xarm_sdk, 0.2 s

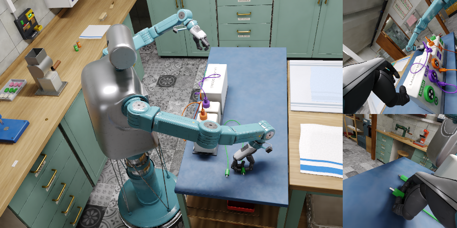R 418 -488 876, -15 -36 -92, -92 39 0, 2, tips 18 35 105, 18 61 105, 6 44 71. L 544 142 1131, 9 -33 -94, -24 91 -34, 14, tips 17 -27 107, 17 -68 107, 6 -44 74. Base. Camera -39 -1258 2158, 17 70 -69, 92 -36 -15
right.set_servo_cartesian([417.6, -488.3, 876.2, -179.9, -23.1, -113.0])
right.set_gripper_position(21)
right.move_thumb(17.9, 35.1, 105.0)
right.move_index(18.3, 61.4, 105.0)
right.move_middle(6.1, 43.5, 71.3)
left.set_servo_cartesian([543.6, 142.0, 1130.7, -160.2, -0.1, -165.3])
left.set_gripper_position(125)
left.move_thumb(17.4, -26.9, 106.7)
left.move_index(17.4, -67.9, 107.2)
left.move_middle(6.4, -44.1, 73.7)
base.move(0.0, 0.0, 0.0)

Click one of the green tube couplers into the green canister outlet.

right.set_servo_cartesian([417.6, -488.4, 880.2, -179.9, -23.1, -113.0])
right.set_gripper_position(0)
right.move_thumb(21.0, 55.2, 92.3)
right.move_index(22.3, 43.4, 96.0)
right.move_middle(6.0, 43.5, 68.3)
left.move_thumb(17.2, -26.8, 106.7)
left.move_index(17.4, -67.8, 107.2)
left.move_middle(6.5, -44.1, 73.8)
